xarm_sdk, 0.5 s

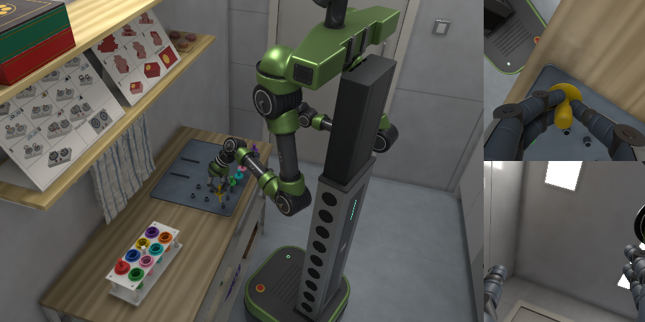R 303 -222 1352, 19 -1 98, -98 1 19, 126, tips 0 -75 146, 12 74 147, -12 74 147. L 343 220 931, 0 0 -100, 66 75 -1, 3, tips 0 13 145, 12 -7 146, -12 -8 147. Base. Camera -518 1155 2122, 48 -61 -63, -78 -63 1
right.set_servo_cartesian([302.5, -222.0, 1351.6, 11.2, -0.3, 89.5])
right.set_gripper_position(850)
right.move_thumb(0.0, -74.9, 145.6)
right.move_index(11.5, 73.7, 146.7)
right.move_middle(-11.5, 73.7, 146.7)
left.set_servo_cartesian([343.2, 219.6, 930.8, -179.7, 0.0, 138.7])
left.set_gripper_position(22)
left.move_thumb(0.0, 12.9, 145.4)
left.move_index(11.5, -7.3, 146.4)
left.move_middle(-11.5, -7.6, 146.5)
base.move(0.0, 0.0, 0.0)

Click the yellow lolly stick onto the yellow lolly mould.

right.set_servo_cartesian([302.9, -222.0, 1351.6, 11.2, -0.3, 89.5])
right.move_thumb(0.0, -74.8, 145.6)
right.move_index(11.5, 73.6, 146.8)
right.move_middle(-11.5, 73.6, 146.8)
left.set_servo_cartesian([367.1, 352.5, 964.7, -180.3, -0.5, 156.6])
left.set_gripper_position(0)
left.move_thumb(0.0, 11.8, 144.7)
left.move_index(11.5, -5.4, 145.7)
left.move_middle(-11.5, -6.1, 146.0)
base.move(0.0, -0.1, 0.0)
